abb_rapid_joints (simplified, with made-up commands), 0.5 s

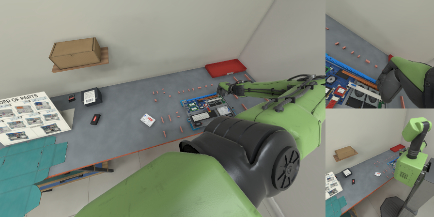R joints -48 81 73 0 98, 330 -656 100, 7 -6 -100, 91 -40 9, 0, tips 21 44 80, 18 48 125, 6 43 75, -10 40 66. Torso joints 806. Base. Camera 108 -37 746, 44 -27 -86, -53 -85 0
MoveAbsJ [-47.9,81.1,73.0,-0.2,98.1], v10, fine, tool0;
g_MoveTo 0.0;
Set_thumb [20.9,44.2,80.2];
Set_index [17.5,48.4,124.6];
Set_middle [5.9,43.5,74.6];
Set_ring [-10.0,39.8,66.3];
Set_torso [806.0];
Set_base [0.0,0.0,0.0];

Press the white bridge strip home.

MoveAbsJ [-46.6,79.4,73.1,-0.7,96.1], v80, fine, tool0;
Set_thumb [20.5,44.4,79.9];
Set_index [17.5,47.4,124.6];
Set_middle [6.0,43.1,74.7];
Set_ring [-10.0,39.9,66.2];
Set_torso [841.1];
